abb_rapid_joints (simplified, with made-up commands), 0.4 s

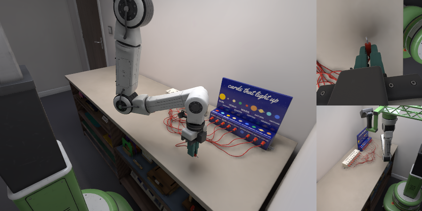R joints 55 -16 5 126 0 -108 31, 395 -270 79, 0 -5 -100, -100 2 0, 10. Torso joints 586. Base. Camera -31 -548 576, 57 66 -50, 76 -65 0
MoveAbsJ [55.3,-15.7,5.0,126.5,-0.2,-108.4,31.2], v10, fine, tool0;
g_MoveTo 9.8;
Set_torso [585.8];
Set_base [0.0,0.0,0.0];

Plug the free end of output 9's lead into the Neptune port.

MoveAbsJ [49.6,-10.9,3.4,122.7,-0.5,-109.1,20.5], v150, fine, tool0;
g_MoveTo 0.0;
Set_base [-0.1,0.0,0.0];
